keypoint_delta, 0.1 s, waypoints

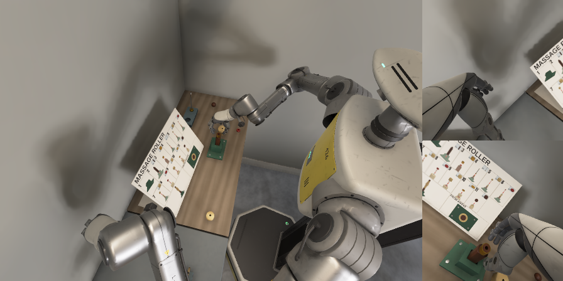R 74 838 691, 0 100 -1, -97 0 23, 39, tips 14 23 134, 26 79 136, 7 79 136, -11 43 71. L -242 643 142, 0 100 0, 92 0 -40, 104, tips 9 10 133, 25 -112 135, 7 -113 135, -11 -113 131. Base. Camera 982, 3 80 60, 100 -4 0

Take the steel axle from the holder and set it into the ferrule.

R508485536496500500504500498t500500500i500501500m500500500r500500500 L501500500499499501499499501 B500501500
